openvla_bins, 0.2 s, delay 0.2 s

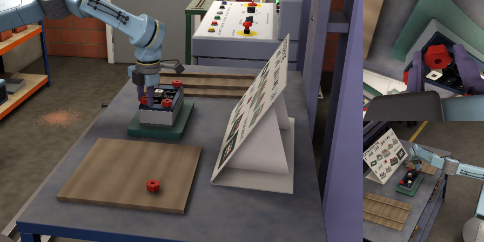R -91 -56 1324, 0 90 43, -59 -35 73, 37. Base. Camera 615, 0 -90 -43

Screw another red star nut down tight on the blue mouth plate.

129 125 133 128 49 91 132 128 128 128
